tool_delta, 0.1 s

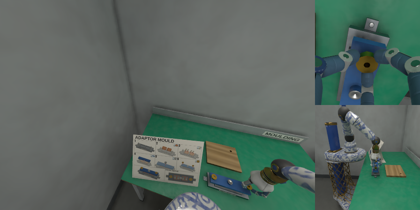R 513 721 166, 0 100 0, -53 0 -85, 23, tips 0 -20 146, 16 9 146, -18 10 147. Base. Camera 812, 0 63 78, 100 0 0

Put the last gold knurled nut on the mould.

R500500505500500500485t500508496i488495494m513491493 B500500500
